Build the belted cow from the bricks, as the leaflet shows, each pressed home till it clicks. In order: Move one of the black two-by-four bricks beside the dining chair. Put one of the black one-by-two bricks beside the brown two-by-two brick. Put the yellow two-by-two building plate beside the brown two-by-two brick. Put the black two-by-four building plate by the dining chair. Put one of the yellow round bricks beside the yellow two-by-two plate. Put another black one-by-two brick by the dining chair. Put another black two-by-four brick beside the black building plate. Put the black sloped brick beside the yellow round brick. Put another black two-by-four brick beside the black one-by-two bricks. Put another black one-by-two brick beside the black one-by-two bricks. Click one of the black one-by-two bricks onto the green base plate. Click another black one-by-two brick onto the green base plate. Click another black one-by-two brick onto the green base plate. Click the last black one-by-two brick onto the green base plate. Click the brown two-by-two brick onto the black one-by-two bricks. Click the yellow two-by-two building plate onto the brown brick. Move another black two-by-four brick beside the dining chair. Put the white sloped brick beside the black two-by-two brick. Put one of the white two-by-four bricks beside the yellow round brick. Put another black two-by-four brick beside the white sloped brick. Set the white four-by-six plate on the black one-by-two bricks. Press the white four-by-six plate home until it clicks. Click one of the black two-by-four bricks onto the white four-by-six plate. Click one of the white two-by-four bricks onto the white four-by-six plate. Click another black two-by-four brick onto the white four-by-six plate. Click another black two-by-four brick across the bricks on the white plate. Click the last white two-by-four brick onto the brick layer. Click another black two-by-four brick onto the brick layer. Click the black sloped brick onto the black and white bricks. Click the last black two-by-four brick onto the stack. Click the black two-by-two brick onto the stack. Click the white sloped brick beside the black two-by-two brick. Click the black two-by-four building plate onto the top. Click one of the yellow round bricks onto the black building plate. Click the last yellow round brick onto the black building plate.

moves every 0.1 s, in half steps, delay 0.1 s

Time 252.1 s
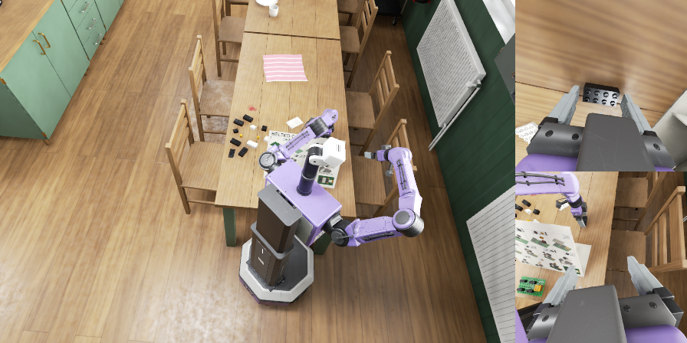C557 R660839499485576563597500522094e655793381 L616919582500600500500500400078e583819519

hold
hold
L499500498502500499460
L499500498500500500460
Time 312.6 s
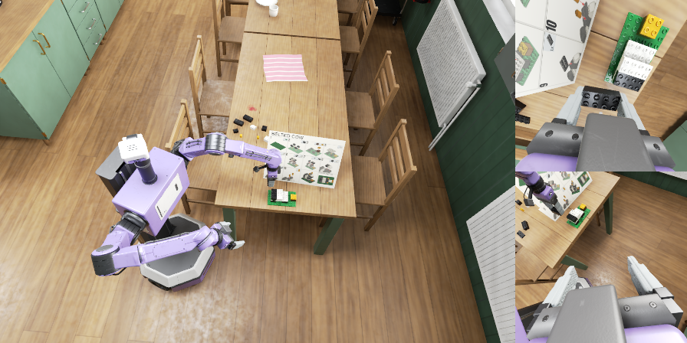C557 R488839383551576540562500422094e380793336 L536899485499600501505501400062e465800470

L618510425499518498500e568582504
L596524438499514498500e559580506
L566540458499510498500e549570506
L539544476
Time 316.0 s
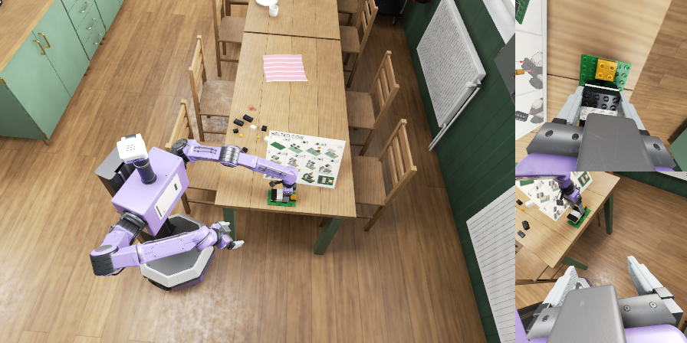C557 R487839383551576541562500422094e380793336 L553913473501600500496500400062e479820471

L500516500
L500504500
L500502500
L500500500500500500510
L500500500500500500509
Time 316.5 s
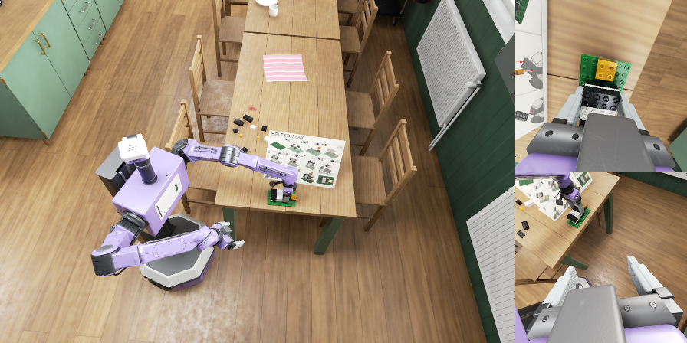C557 R488839383551576540562500422094e380793336 L553913473500600500496500400062e479819471

hold
hold
L500494500
L500470500
L492444503500502500511
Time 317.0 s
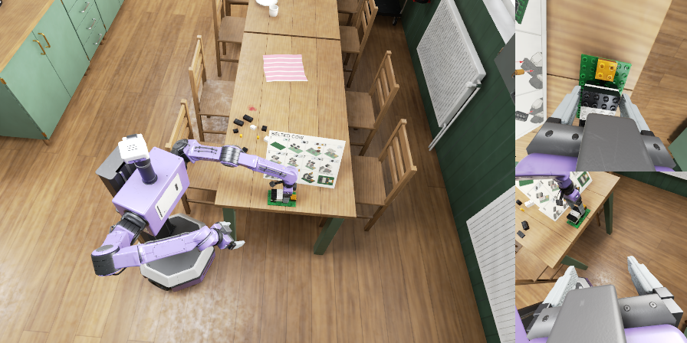C557 R488839383551576540562500422094e380793336 L553913473500600500496500400072e478819471

L466422515500506500500e462436496
L433418530500510500500e442412493
L399430545500514500500e425400493
L379446555500516500500e416398498
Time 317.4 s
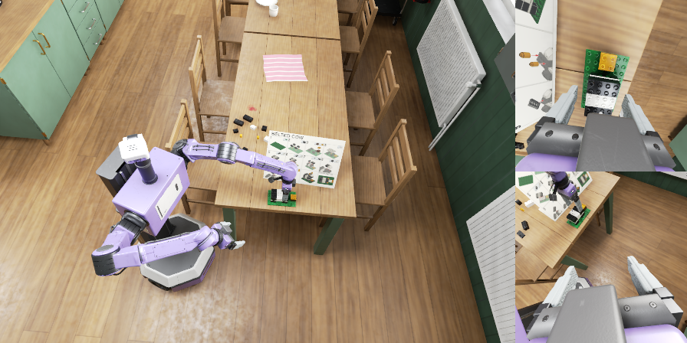C557 R488840383550576540562500422094e380793336 L549904475500600500493500400083e474811470

L368460563500520503500e412406506
L364468569500520503500e412414513
L367476576500522503500e418426521
L373486587501522502500
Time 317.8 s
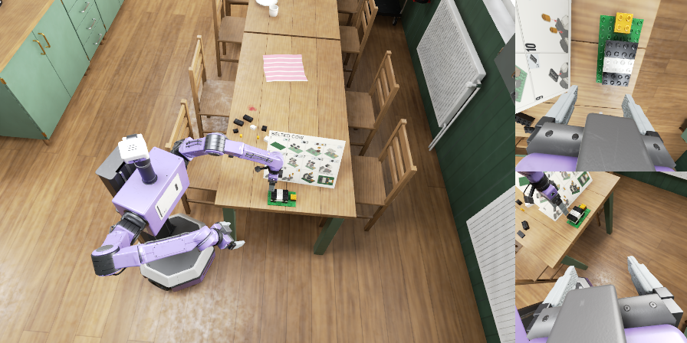C557 R488839383550576541562500422094e380793336 L528895485501600500483500401083e457793472

L382496600501522502500
L394506612501522502500
L408518621500522503500
L418528628500522503500
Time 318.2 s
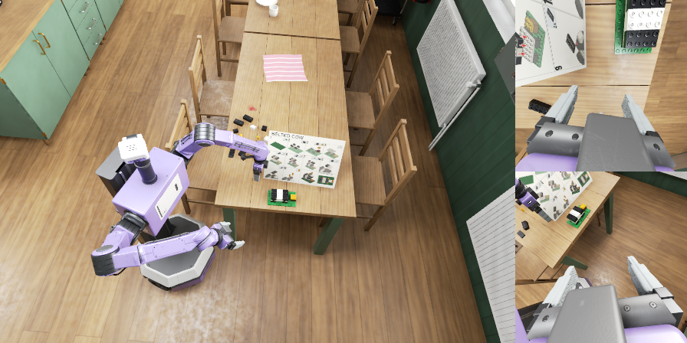C557 R488839383551576541562500422094e380793336 L510894501501600500471500404083e449785479

L429536632501520502500
L439542635501520502500e517498587
L447544639501520502500e524506592
L452546640500520500500e526512598
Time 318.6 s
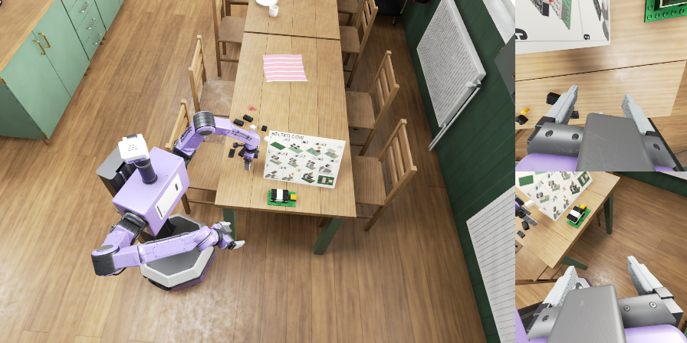C557 R488839383551576541562500422094e380793336 L500899521500600499461499408083e451784493

L453548642502520499500e523518605
L455550638503518500500e519524606
L461550621503516500500e517528597
L467548597503512500500
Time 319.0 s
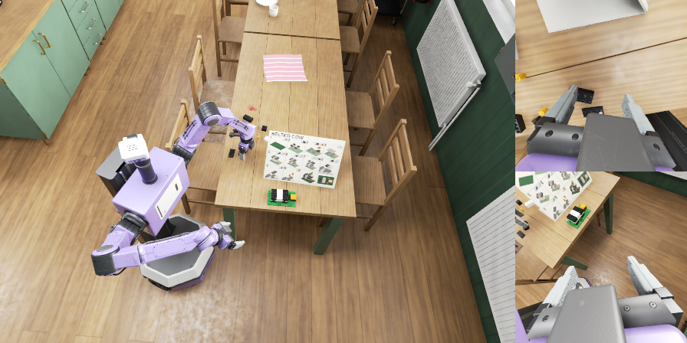C557 R488839383551576541562500422094e380793336 L494906540500600499452499412083e454785506

L479534563503508500500
hold
hold
L498502504
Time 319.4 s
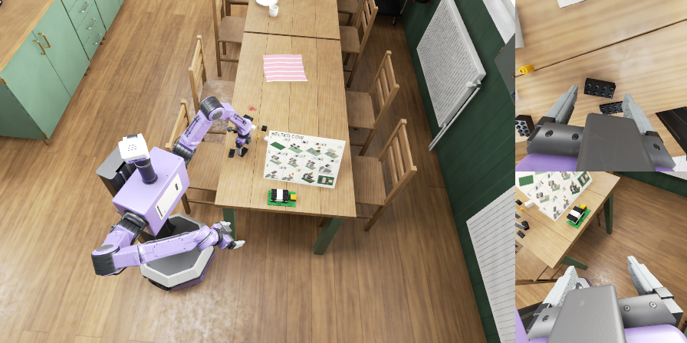C557 R488839383551576540562500422094e380793336 L490912552500600499448499415083e455789516

hold
hold
hold
hold
L502514499500502500500
